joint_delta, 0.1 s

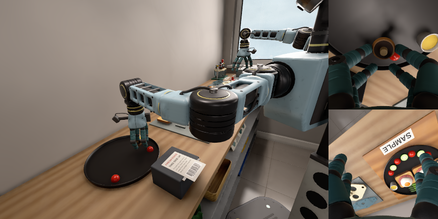R joints 117 31 -106 65 -69 99 122, 563 -215 219, 0 0 -100, 0 100 0, 112, tips 19 -66 131, 19 66 131, -19 66 131, -19 -66 131. L joints 90 119 -88 102 -90 92 -37, 246 606 68, 0 0 -100, 94 -34 0, 32, tips 19 25 130, 19 -24 131, -19 -18 129, -19 18 129. Torso joints 650. Base. Camera -271 673 418, 87 -30 -39, -35 -93 -8

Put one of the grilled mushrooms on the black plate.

L496486502430496503564486t500497499i500505499m500500500r500500500 B500500500
